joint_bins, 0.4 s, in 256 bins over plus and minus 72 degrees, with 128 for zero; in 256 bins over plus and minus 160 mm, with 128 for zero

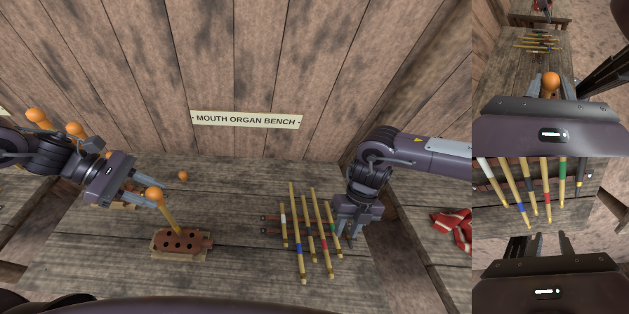R joints 105 56 -126 109 -81 17 137, 344 -298 179, -38 -1 -93, 0 -100 1, 33. L joints -43 79 50 128 -68 42 40, 335 211 345, -2 -80 -61, -100 3 0, 36. Torso joints 827. Base. Camera 132 6 735, 65 5 -76, 8 -100 0

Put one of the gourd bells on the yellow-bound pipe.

128 128 128 128 128 128 128 76 127 128 127 128 128 127 127 0 128 128 128 128
